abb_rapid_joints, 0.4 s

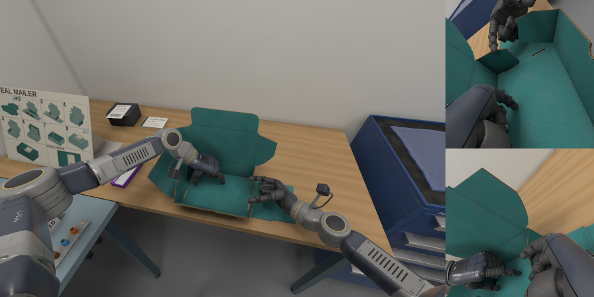R joints 92 51 -122 107 124 -12 17, 444 -98 84, 17 98 -6, 94 -18 -29, 66, tips 15 -12 123, 16 96 126, 6 43 74, -10 40 66, -21 39 60. L joints 31 73 -92 72 105 -59 -57, 512 47 15, 1 0 -100, -3 100 0, 59, tips 14 3 124, 15 -97 125, 6 -44 73, -10 -41 65, -21 -40 58. Torso joints 582. Base. Camera 110 -1 587, 71 0 -70, -1 -100 0
T_ROB_R: MoveAbsJ [92.3,50.5,-121.6,107.2,124.2,-12.2,16.7], vmax, fine, tool0;
T_ROB_R: g_MoveTo 66.4;
T_ROB_R: Set_thumb [15.2,-11.7,123.2];
T_ROB_R: Set_index [15.8,95.9,125.8];
T_ROB_R: Set_middle [6.3,43.4,74.1];
T_ROB_R: Set_ring [-9.6,40.2,66.1];
T_ROB_R: Set_little [-20.9,39.5,59.8];
T_ROB_L: MoveAbsJ [31.1,72.9,-92.4,71.8,104.8,-58.6,-56.7], vmax, fine, tool0;
T_ROB_L: g_MoveTo 58.5;
T_ROB_L: Set_thumb [13.9,3.3,123.9];
T_ROB_L: Set_index [14.9,-96.8,124.6];
T_ROB_L: Set_middle [6.2,-43.7,72.7];
T_ROB_L: Set_ring [-9.8,-40.7,64.9];
T_ROB_L: Set_little [-21.3,-39.6,58.4];
Set_torso [581.8];
Set_base [0.0,0.0,0.0];

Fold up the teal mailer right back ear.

T_ROB_R: MoveAbsJ [91.3,51.1,-121.4,106.7,124.4,-12.1,17.5], vmax, fine, tool0;
T_ROB_R: g_MoveTo 67.9;
T_ROB_R: Set_thumb [15.4,-11.6,123.4];
T_ROB_R: Set_index [12.6,97.7,124.8];
T_ROB_R: Set_middle [6.3,43.7,73.8];
T_ROB_R: Set_ring [-9.7,39.6,66.1];
T_ROB_R: Set_little [-21.4,39.5,59.5];
T_ROB_L: MoveAbsJ [31.1,71.4,-93.0,70.4,104.6,-58.2,-58.2], vmax, fine, tool0;
T_ROB_L: g_MoveTo 43.6;
T_ROB_L: Set_thumb [15.5,-0.5,124.6];
T_ROB_L: Set_index [15.0,-93.9,125.2];
T_ROB_L: Set_middle [6.2,-43.8,72.2];
T_ROB_L: Set_ring [-9.8,-40.7,65.0];
T_ROB_L: Set_little [-21.1,-39.6,58.1];
Set_torso [580.6];
